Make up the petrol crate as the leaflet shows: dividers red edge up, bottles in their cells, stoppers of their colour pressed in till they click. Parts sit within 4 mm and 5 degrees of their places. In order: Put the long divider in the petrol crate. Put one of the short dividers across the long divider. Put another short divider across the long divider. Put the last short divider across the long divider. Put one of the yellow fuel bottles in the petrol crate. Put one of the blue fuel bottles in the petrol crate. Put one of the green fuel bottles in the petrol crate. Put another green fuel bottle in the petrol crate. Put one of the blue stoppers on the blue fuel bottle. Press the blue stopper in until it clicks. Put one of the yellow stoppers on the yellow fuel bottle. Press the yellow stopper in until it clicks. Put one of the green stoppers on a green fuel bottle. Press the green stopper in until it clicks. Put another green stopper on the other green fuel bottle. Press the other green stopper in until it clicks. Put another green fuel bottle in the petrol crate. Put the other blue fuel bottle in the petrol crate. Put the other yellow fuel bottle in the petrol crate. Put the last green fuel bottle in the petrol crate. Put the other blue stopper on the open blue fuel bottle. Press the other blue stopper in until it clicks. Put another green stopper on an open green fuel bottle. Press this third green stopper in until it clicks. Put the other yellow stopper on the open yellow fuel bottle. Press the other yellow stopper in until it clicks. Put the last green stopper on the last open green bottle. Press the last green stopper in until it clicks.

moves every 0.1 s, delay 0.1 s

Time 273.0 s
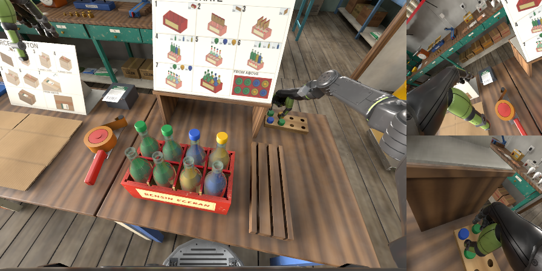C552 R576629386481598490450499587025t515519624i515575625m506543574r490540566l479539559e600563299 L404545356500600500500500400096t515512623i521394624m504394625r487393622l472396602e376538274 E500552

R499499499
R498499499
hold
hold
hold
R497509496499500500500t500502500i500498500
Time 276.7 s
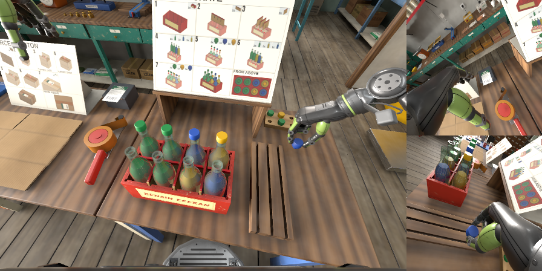C552 R565601324493598480406500533012t514528624i515566625m507545563r490543556l478542551e629548262 L404545357500600500500500400096t515512623i521394624m504394625r487393622l472396602e376538274 E500552

R453476479499485500500
R453477481500485500500
R453477483500485501500e484488530
R452477484500485501500e480485533
R452477484500485501500e476486535
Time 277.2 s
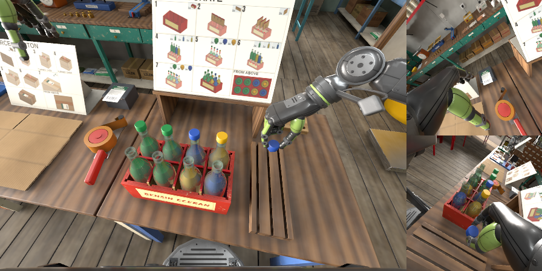C552 R540588314499598479400501505012t514528624i515566625m507545563r490543556l478542551e621542277 L404545357500600500500500400096t515512623i521394624m504394625r487393622l472396602e376538274 E500552

R452478483500485500500e473486535
R452478484500485500500e469484535
R454478484499486501500e466485533
R457479485499488501500e466487529
R466483487500492501500e471489521
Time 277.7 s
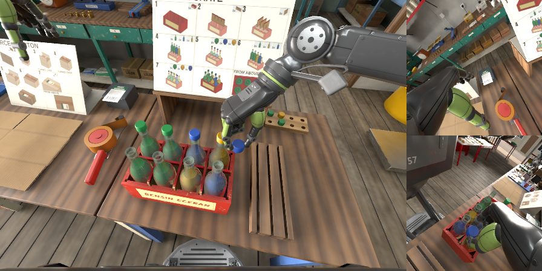C552 R514577305506597478402501478012t514528624i515566625m507545563r490543556l478542551e604534295 L404545356500600500500500400096t515512623i521394624m504394625r487393622l472396602e376538274 E500552

R476488491500496501500
R489493495
R498498497
hold
hold
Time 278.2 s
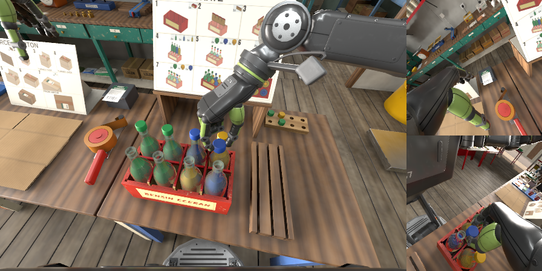C552 R507574303506598479403500475012t514528624i515566625m507545563r490543556l478542551e599532298 L404545356500600500500500400096t515512623i521394624m504394625r487393622l472396602e376538274 E500552

hold
R501499499
R502499499
hold
hold
